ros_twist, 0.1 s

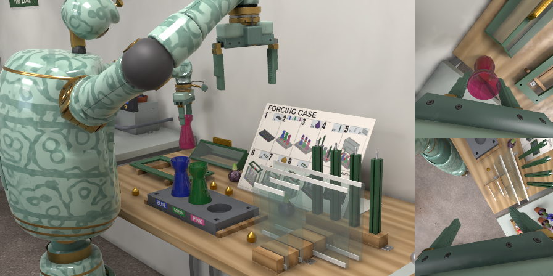R 399 -412 437, 0 -1 -100, 99 10 0, 110. L 515 620 141, 1 1 -100, -61 -79 -1, 59. Base. Camera 5 -1465 600, 27 93 -24, 96 -29 -5

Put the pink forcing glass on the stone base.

right_twist: {linear: {x: 0.000, y: 0.000, z: 0.000}, angular: {x: 0.00, y: 0.00, z: 0.00}}
right_gripper: {position: 0.110}
left_twist: {linear: {x: 0.001, y: -0.017, z: 0.132}, angular: {x: 0.00, y: 0.00, z: 0.00}}
left_gripper: {position: 0.054}
cmd_vel: {linear: {x: 0.000, y: 0.000}, angular: {z: 0.00}}
